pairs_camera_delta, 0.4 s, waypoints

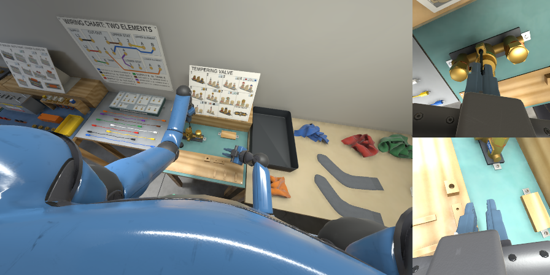R 116 86 817, -61 -10 79, 34 -93 14, 18. L -114 -117 895, 0 50 87, 73 59 -34, 4. Base. Head 11 60. Camera 882, 0 -50 -87

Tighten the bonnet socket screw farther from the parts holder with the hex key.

R: position x=+0 y=+0 z=+0 | L: position x=+0 y=+0 z=-1 rotation rx=+0.0 ry=-25.2 rz=-44.0 grip=-4 | base forward=+0 left=+0 turn_left=+0.0 | head pan=-0.1 tilt=+0.0
